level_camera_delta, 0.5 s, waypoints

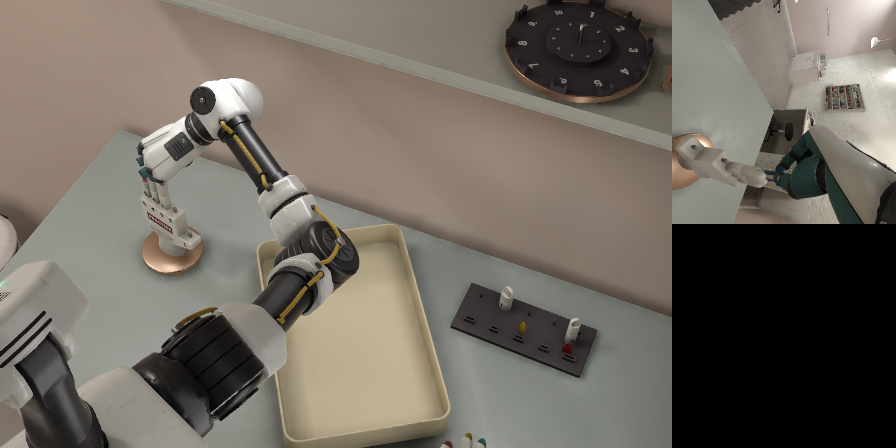R -324 1221 1109, -49 76 42, -65 1 -76, 0, tips 15 39 124, 17 51 125, 6 45 65, -10 42 58, -22 41 52. Base. Camera 2290, -1 78 63, 100 1 0

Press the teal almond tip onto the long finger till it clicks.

R503510504496501502500t501511497i501492497m500500499r499501499l500500500 B500500500
